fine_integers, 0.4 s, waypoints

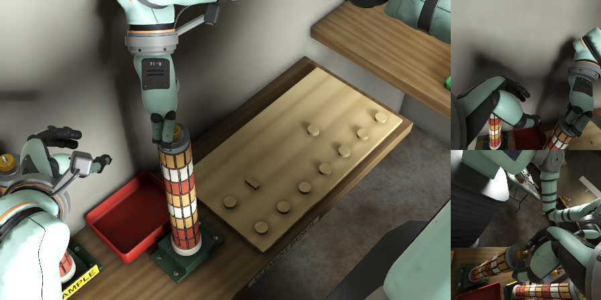R 455 68 323, 0 0 -100, -71 70 0, 16, tips 14 20 91, 14 59 91, 6 37 62. L 469 181 381, 8 -81 -57, -100 -9 -1, 40, tips 13 -13 104, 18 -65 105, 4 -66 105. Base. Camera 32 378 949, 44 -43 -79, -71 -70 -2
45478,6818,32346,12094,-28964,-12,1574,1423,1971,9072,1411,5909,9134,557,3702,6203,46917,18086,38051,17297,-15847,9071,3966,1279,-1324,10444,1772,-6503,10511,354,-6597,10480,0,0,0

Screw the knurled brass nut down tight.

45488,6738,32278,12073,-28968,25,1111,1423,2371,9072,1411,5509,9134,558,3703,6215,46937,18102,38037,17300,-15846,9068,4017,1232,-1261,10391,1769,-6525,10513,354,-6618,10484,47,-35,-5
